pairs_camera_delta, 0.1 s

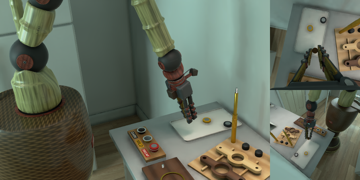R 212 100 1346, 33 74 58, 56 34 -75, 22. Camera 1584, -8 -89 -46

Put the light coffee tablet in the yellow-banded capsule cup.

position x=-51 y=+11 z=-12 rotation rx=-0.5 ry=+0.4 rz=+1.7 grip=-2
